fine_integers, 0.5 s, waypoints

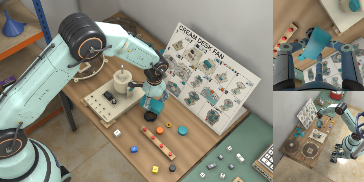R 518 -99 91, 2 0 -100, 95 30 2, 50, tips 0 -40 147, 25 17 145, -24 17 145. Base. Camera -18 -579 1168, 39 43 -81, 74 -67 0
51773,-9918,9064,18479,25216,232,4994,0,-3963,14705,2467,1676,14527,-2395,1716,14518,0,0,0

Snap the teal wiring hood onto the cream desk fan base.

44082,-3199,15086,20152,24011,161,3469,0,-2445,14351,2472,567,14326,-2516,570,14416,5,-4,1
